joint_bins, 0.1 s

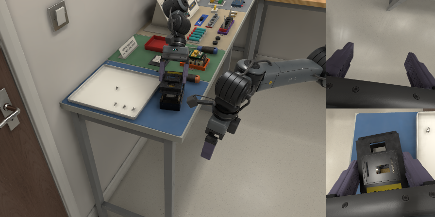R joints 46 66 -98 116 -6 -22 -118, 398 -195 97, 46 45 -76, 70 -71 0, 77. L joints 12 -5 -12 90 30 -100 100, 500 145 109, 5 -14 -99, -89 -46 2, 94. Torso joints 627. Base. Camera 954 566 742, -43 -64 -64, -82 57 -1

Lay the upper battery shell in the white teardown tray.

128 128 128 128 127 128 128 183 128 128 128 128 128 128 128 255 128 128 128 128
